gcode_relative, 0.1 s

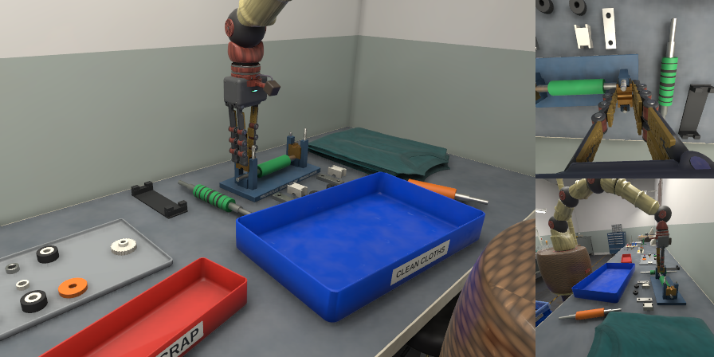R 783 -68 98, 0 0 -100, -18 98 0, 25. Base. Camera 28 470 434, 72 -58 -39, -62 -79 2

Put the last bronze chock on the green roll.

G91 G1 X0.0 Y1.0 Z-4.8 A0.0 B0.0 C0.0 S13.7
